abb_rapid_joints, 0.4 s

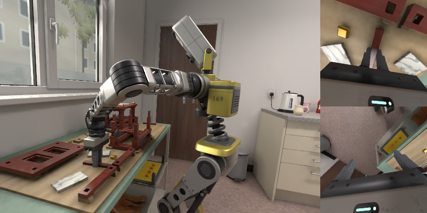R joints 101 87 -82 129 -78 104 -125, 300 -340 245, 0 0 -100, 20 98 0, 110. L joints 71 97 -100 110 81 -61 44, 284 472 24, 0 0 -100, -48 88 0, 17. Torso joints 377. Base. Camera -289 789 357, 62 -78 -13, -78 -62 5
T_ROB_R: MoveAbsJ [100.7,86.8,-82.3,129.0,-77.7,103.9,-124.8], vmax, fine, tool0;
T_ROB_R: g_MoveTo 110.0;
T_ROB_L: MoveAbsJ [70.8,96.6,-100.5,110.1,81.2,-61.4,44.0], vmax, fine, tool0;
T_ROB_L: g_MoveTo 16.9;
Set_torso [377.1];
Set_base [0.0,0.0,0.0];

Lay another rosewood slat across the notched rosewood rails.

T_ROB_L: MoveAbsJ [71.8,98.1,-98.2,111.8,82.1,-64.6,43.7], vmax, fine, tool0;
T_ROB_L: g_MoveTo 0.0;
